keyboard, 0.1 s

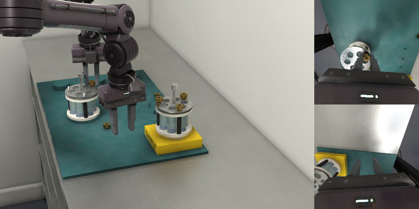R -87 616 1118, 0 100 0, -88 0 -48, 35. L -206 630 1445, 0 100 0, 99 0 16, 19. Base. Camera 748, 0 44 90, 100 0 0

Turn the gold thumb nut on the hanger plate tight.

L> e12 x19
